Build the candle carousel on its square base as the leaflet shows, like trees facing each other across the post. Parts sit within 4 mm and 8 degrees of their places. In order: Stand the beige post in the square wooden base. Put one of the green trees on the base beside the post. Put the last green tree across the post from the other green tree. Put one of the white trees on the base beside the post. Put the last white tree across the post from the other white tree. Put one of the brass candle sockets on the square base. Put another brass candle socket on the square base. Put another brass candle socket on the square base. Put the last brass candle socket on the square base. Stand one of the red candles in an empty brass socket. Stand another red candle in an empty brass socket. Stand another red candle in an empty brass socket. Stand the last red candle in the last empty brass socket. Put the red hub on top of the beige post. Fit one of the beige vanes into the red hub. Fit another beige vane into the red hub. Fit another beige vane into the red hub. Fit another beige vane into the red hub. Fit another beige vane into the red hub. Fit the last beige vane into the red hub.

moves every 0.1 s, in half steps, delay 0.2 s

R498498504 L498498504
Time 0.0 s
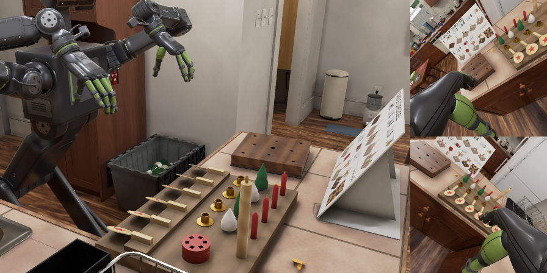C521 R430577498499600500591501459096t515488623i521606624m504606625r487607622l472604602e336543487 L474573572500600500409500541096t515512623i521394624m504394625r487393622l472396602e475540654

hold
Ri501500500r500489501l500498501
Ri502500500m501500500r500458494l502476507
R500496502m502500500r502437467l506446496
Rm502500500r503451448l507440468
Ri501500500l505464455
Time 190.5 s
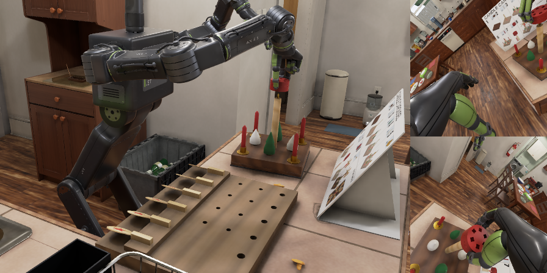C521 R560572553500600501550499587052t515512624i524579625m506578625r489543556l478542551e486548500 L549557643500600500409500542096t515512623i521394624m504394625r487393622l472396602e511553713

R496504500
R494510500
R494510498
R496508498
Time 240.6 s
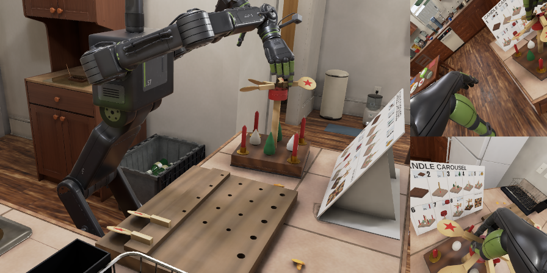C521 R566572553524597500516496401002t515534624i516556626m507544566r490542558l478541553e493531527 L549557643500600500409500542096t515512623i521394624m504394625r487393622l472396602e511553712

hold
R498500496
hold
R496498498
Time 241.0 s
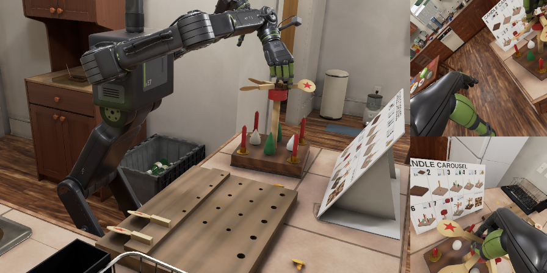C521 R566573554524597500516496401002t515534624i516556626m507544566r490542558l478541553e494532527 L549557643500600500409500542096t515512623i521394624m504394625r487393622l472396602e511553712

hold
Rt501505499i501495498
Rt500502500i500498500
Rt500499500i500501500
Rt500497500i500503500
Rt500495500i499505500
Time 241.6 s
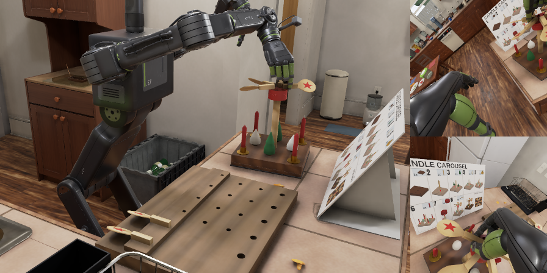C521 R566573553524597500516496401002t515533625i516557626m507544566r490542558l478541553e494532527 L549557643500600500409500542096t515512623i521394624m504394625r487393622l472396602e511553712

Rt500491500i499511500m500499503r500500502l500500502
Rt500496500i499508500m500499505r500500504
Rm499500505l501498503
Rm499500504r499500503l501498503
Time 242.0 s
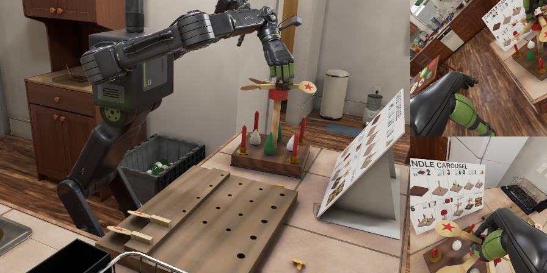C521 R566573553524597500516496401011t515528625i515563626m507544567r490542559l478541554e494532527 L549557643500600500409500542096t515512623i521394624m504394625r487393622l472396602e511553712

Rl501499503
R496496498m500500502r500500502l500500502
R496482498l500500502
R496468496r500499501
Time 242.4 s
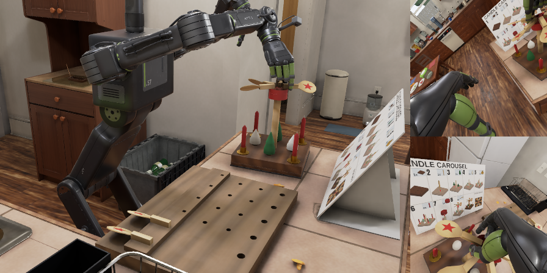C521 R566573553524597500516496401014t515526625i515568626m506543573r490542563l479539558e494532527 L549557643500600500409500542096t515512623i521394624m504394625r487393622l472396602e511553712

R487464489500502500500r500499501
R476470476500504502500
R461478455500508502500r500499501e476472468
R447488436500510504500e459454455
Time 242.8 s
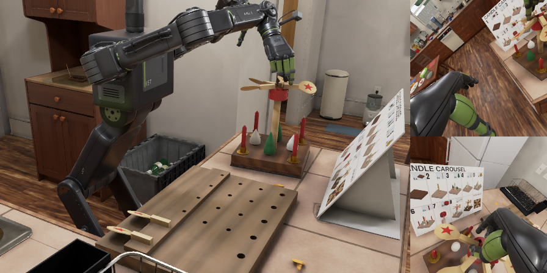C521 R566568552523597500515496401014t515526625i515568626m506543574r490541565l479539560e493530527 L549557643500600500409500542096t515512623i521394624m504394625r487393622l472396602e511553712

R438498422500512504500e450458445
R432508419500514504500e448468442
R432514419500514506500e446474444
R434516418500512506500e442472452
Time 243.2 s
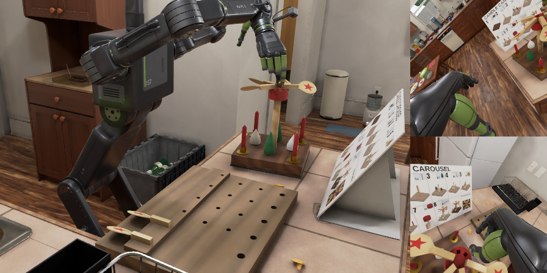C521 R556566539521598498508496400014t515526625i515568626m506543574r490540566l479539560e484522516 L549557643500600500409500542096t515512623i521394624m504394625r487393622l472396602e511553712

R432520417500514506500e444484450
R432522417502514506500e446500442
R434524416502514506500e448508442
R434526416500514506500
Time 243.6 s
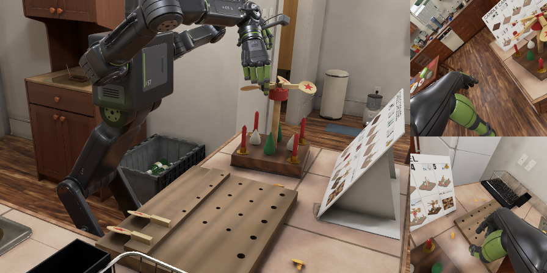C521 R542570521517598497498497400014t515526625i515568626m506543574r490540566l479539560e472517503 L549557643500600500409500542096t515512623i521394624m504394625r487393622l472396602e511553713

R434526418500514506500
R432526419500514506500
R432528419500512506500e439522454
R434530418502512506500e437522458
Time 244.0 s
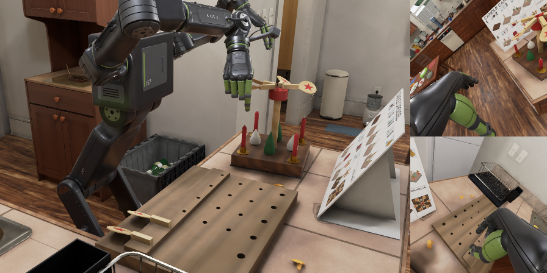C521 R528576502513599496488498401014t515526625i515568626m506543574r490540566l479539560e460520490 L549557643500600500409500542096t515512623i521394624m504394625r487393622l472396602e511553713

R434530418502514504500e439528460
R434530418500514504500e439530464
R434532418500514506500e440532468
R436534420502514504500e440542468
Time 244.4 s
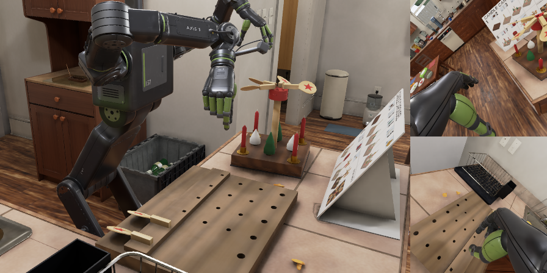C521 R514583484509600497478499402014t515526625i515568626m506543574r490540566l479539560e446525480 L549557643500600500409500542096t515512623i521394624m504394625r487393622l472396602e511553713

R436536420502512504500
R434540420500512504500
R436542422500512504500
R438544424502512504500
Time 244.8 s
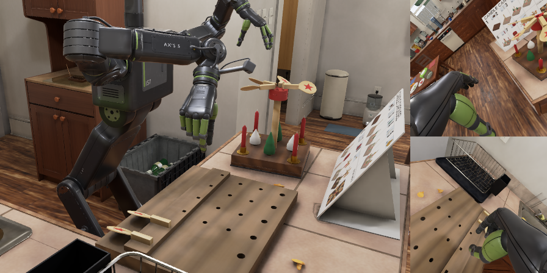C521 R501591467506600498469500405014t515526625i515568626m506543574r490540566l479539560e432534473 L549557642500600500409500542096t515512623i521394624m504394625r487393622l472396602e511553713

R439548426502514504500
R443554430500512504500
R450560439500510504500e472544494
R458562451500508502500e478542496
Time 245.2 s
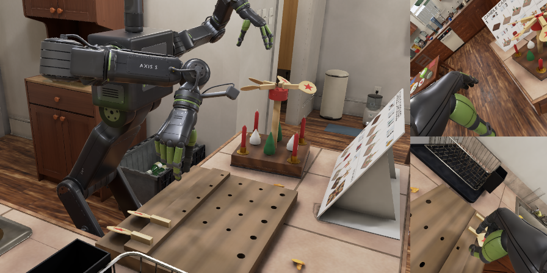C521 R488601449502600500460501408014t515526625i515568626m506543574r490540566l479539560e421543469 L549557642500600500409500542096t515512623i521394624m504394625r487393622l472396602e511553713

R472554470500506502500e488530497
R485540487e496524496
R496520496e498512498
hold
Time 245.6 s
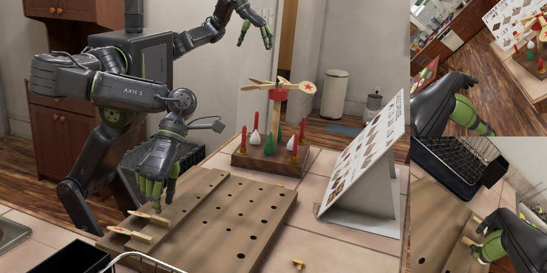C521 R479615438500600501455500411014t515526625i515568626m506543574r490540566l479539560e416551468 L549557642500600500409500542096t515512623i521394624m504394625r487393622l472396602e511554712

hold
hold
hold
hold
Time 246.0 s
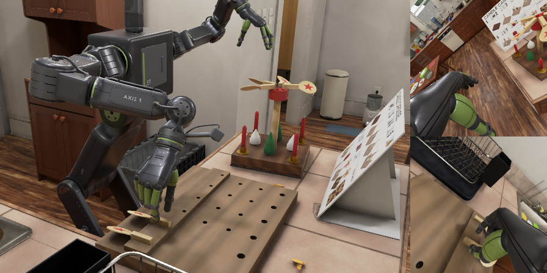C521 R479617438500600500454500411014t515526625i515568626m506543574r490540566l479539560e416553468 L549557642500600500409500542096t515512623i521394624m504394625r487393622l472396602e511553713

R500498502
R500498504
hold
hold
R498498502
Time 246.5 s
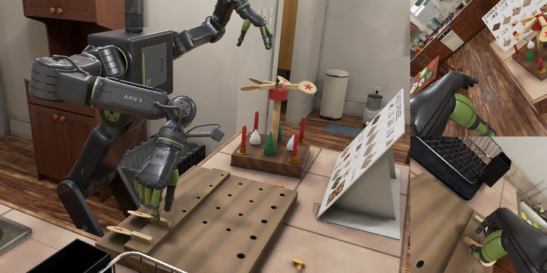C521 R479617438500600500454500411014t515526625i515568626m506543574r490540566l479539560e416553468 L549557642500600500409500542096t515512623i521394624m504394625r487393622l472396602e511553713

hold
R498506502t500506500i501493500
R498518502
R498524502t500505500i501492500
R498522502t500505500i501493500
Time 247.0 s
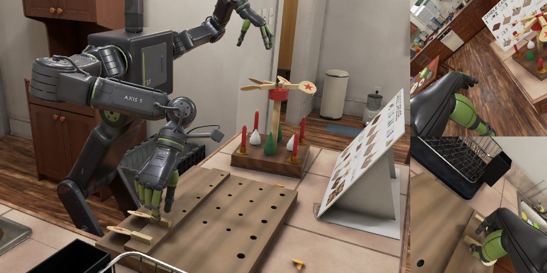C521 R479619438500600500454500411010t515529625i516564626m506543574r490540566l479539560e416553468 L549557642500600500409500542096t515512623i521394624m504394625r487393622l472396602e511553713

R498516502t500505500i501493500
Rt500505500i501493499
Rt500504499i500494498
Rt501509497i501490496m500500498r500500498l500500498
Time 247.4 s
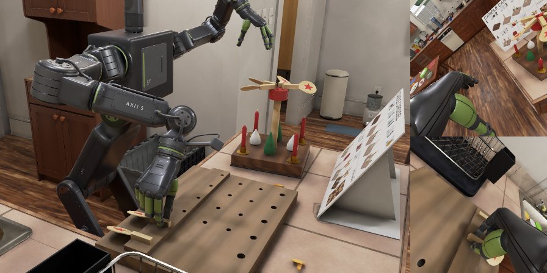C521 R479623438500600500454500411002t515533625i516557627m506543574r490540566l479539560e417554468 L549557642500600500409500542096t515512623i521394624m504394625r487393622l472396602e511553713

Rt501514494i502486494m500500497r500500497l501500497
Rt501514495m500500497r500500497
Rm500500497r500500497l501501497
Rm500500497r500500497
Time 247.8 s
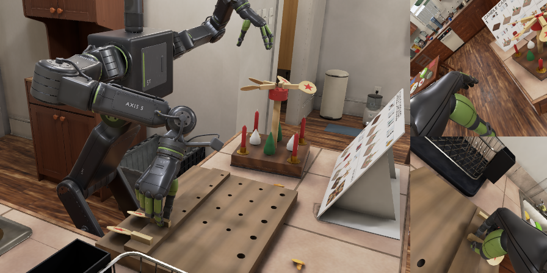C521 R479623438500600500454500411001t515534624i516556626m506543572r490540563l479539558e417554468 L549557642500600500409500542096t515512623i521394624m504394625r487393622l472396602e511553713

Rm500500497r500500497l500500498
Rm500500497r500501497l500500498
hold
Rm500500497r500501498l500501498
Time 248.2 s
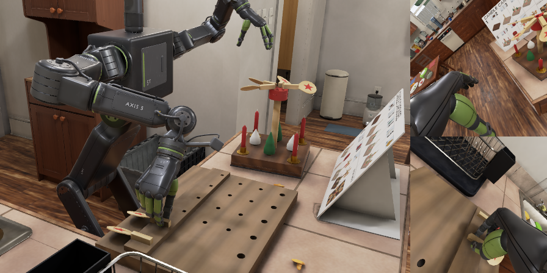C521 R479623438500600500454500411001t515534624i516556626m506544568r490540560l479540555e417554468 L549557642500600500409500542096t515512623i521394624m504394625r487393622l472396602e511553713

hold
R498492502m500500497r500501498l500501498
R498480502
R500466504
R505458508500498500500m500501499r499501499
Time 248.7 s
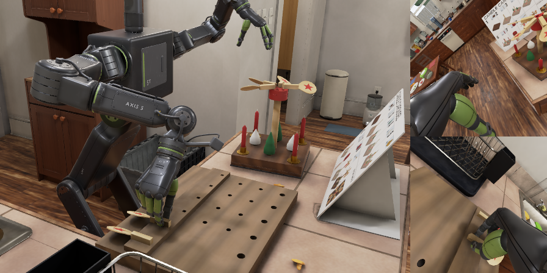C521 R479623438500600500454500411001t515534624i516556626m506544565r490541557l478541552e417554468 L549557642500600500409500542096t515512623i521394624m504394625r487393622l472396602e511553713

R516448521500490500500
R529438542500482500500
R542436561500474500500
R553438572500468500500
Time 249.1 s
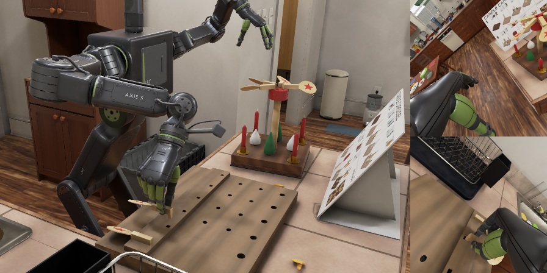C521 R481614440500600500457500410001t515534624i516556626m506545563r490542556l478541551e416553468 L549557642500600500409500542096t515512623i521394624m504394625r487393622l472396602e511553713

R558440576500466500500
R560444580500464500500e534466504
R558450582500462500500e541464507
R558452582500462500500e545466509
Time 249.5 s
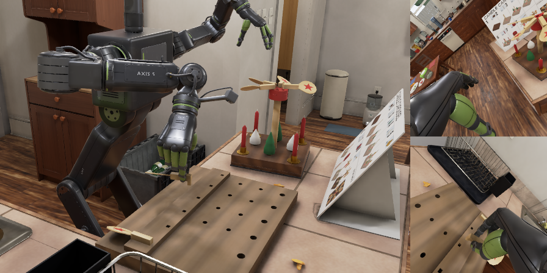C521 R491601455500600500479500402001t515534624i516556626m506545563r490543556l478541551e421548468 L549557642500600500409500542096t515512623i521394624m504394625r487393622l472396602e511553713

R560454582500464498500e547466511
R562454582502464498500e551464514
R562456582502462500500e553466518
R560456582500462500500e554468520
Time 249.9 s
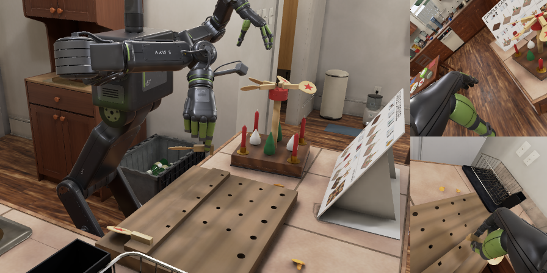C521 R504591473500600499507499400001t515534624i516556626m506545563r490543556l478541551e431540471 L549557642500600500409500542096t515512623i521394624m504394625r487393622l472396602e511553713

R560458584500462498500e554470522
R562460584500462498500e554470526
R560462582500462500500e554470530
R560460582502462498500
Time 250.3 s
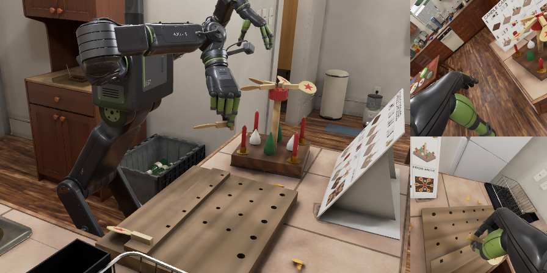C521 R518582492501600499535499406001t515534624i516556626m506545563r490543556l478541551e443533475 L549557643500600500409500542096t515512623i521394624m504394625r487393622l472396602e511553713

R560460584502462498500
R560464584500460498500
R560466582500460498500
R560466582502462498500e551482542
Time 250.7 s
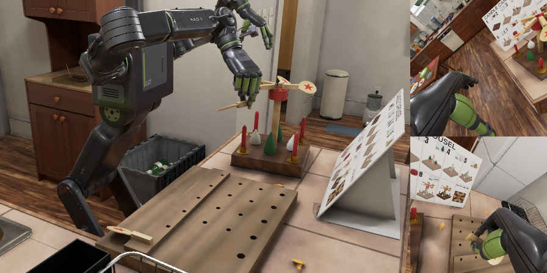C521 R531574510501600500560499420001t515534624i516556626m506545563r490543556l478541551e455527483 L549557643500600500409500542096t515512623i521394624m504394625r487393622l472396602e511553713

R560468582502462498500
R560472582500462498500
R555480574500466498500
R547490563502470498500
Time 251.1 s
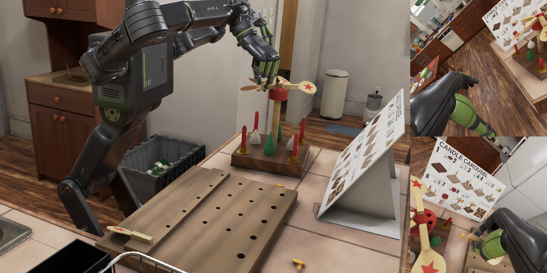C521 R545567529501600500581499441001t515534624i516556626m506545563r490543556l478541551e466524492 L549557643500600500409500542096t515512623i521394624m504394625r487393622l472396602e511553713

R533504544502478498500
R518516527500486498500e517506515
R507516512
R498506504
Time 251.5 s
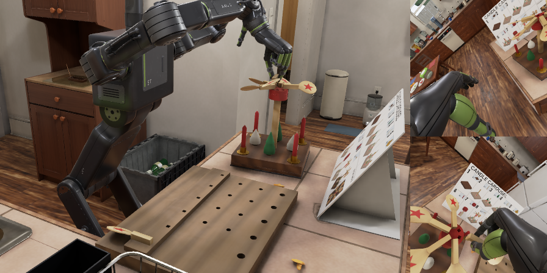C521 R556565544501600500592499461001t515534624i516556626m506545563r490543556l478541551e476525500 L549557643500600500409500542096t515512623i521394624m504394625r487393622l472396602e511553713

hold
hold
hold
hold
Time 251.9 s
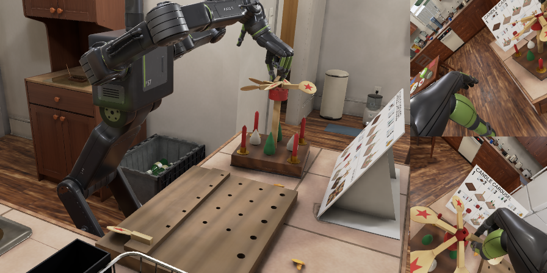C521 R557567546501600500593499463001t515534624i516556626m506545563r490543556l478541551e477525501 L549557643500600500409500542096t515512623i521394624m504394625r487393622l472396602e511553712

hold
R496498496
R496498494
R496498496
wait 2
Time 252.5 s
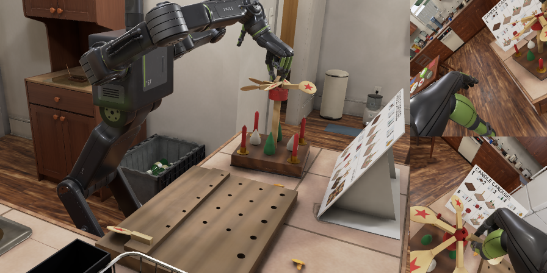C521 R557567545501600500593499463001t515534624i516556626m506545563r490543556l478541551e476525501 L549557643500600500409500542096t515512623i521394624m504394625r487393622l472396602e511553713

R498504502
R498510504498498500500
R498512502
R498510500
R498508496
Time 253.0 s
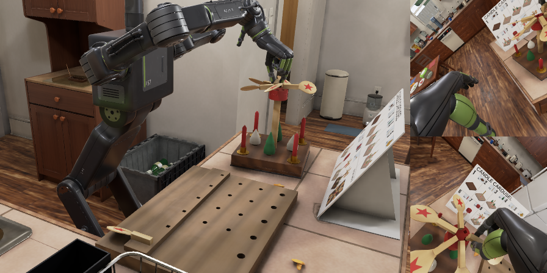C521 R557569546501600499593498464001t515534624i516556626m506545563r490543556l478541551e477526501 L549557643500600500409500542096t515512623i521394624m504394625r487393622l472396602e511553713

R498508494
R496506496
R496504500
hold
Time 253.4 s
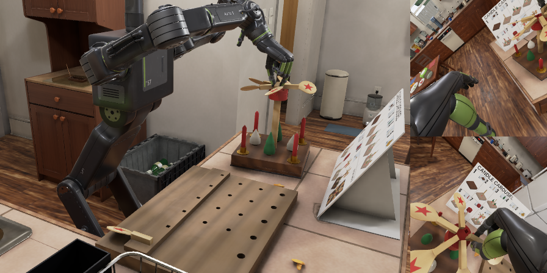C521 R557571545501600499593499464001t515534624i516556626m506545563r490543556l478541551e477527501 L549557643500600500409500542096t515512623i521394624m504394625r487393622l472396602e511553713

hold
hold
hold
R496506498
R496512498
